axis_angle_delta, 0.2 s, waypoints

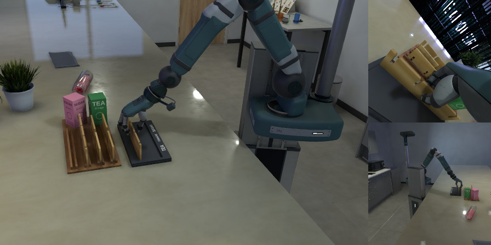R 148 -535 1061, -12 -10 -99, 32 -95 6, 14, tips 15 31 124, 24 61 125, 6 61 125. Base. Camera 1255 -344 1712, -88 -1 -48, -4 100 5

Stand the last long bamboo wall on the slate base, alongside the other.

position: 0.0 0.0 0.1; rotation: -0.13 0.78 -0.61 0.1; gripper: 1.6; thumb: 0.0 0.0 0.0; index: 0.0 0.1 0.0; middle: 0.0 0.2 0.0
base: 0.0 0.0 0.0
